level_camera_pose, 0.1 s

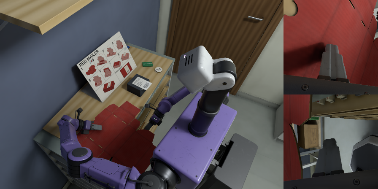R 46 1099 613, -58 62 -52, 15 71 69, 0. L -232 1037 595, 67 69 28, 74 -63 -24, 0. Base. Camera 1927, 2 77 64, 100 -2 0
R511775403442562448515571569000 L442759399567569528574437476000 B500500500

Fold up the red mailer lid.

R504776395442563448515571569000 L442762399566569528575438476000
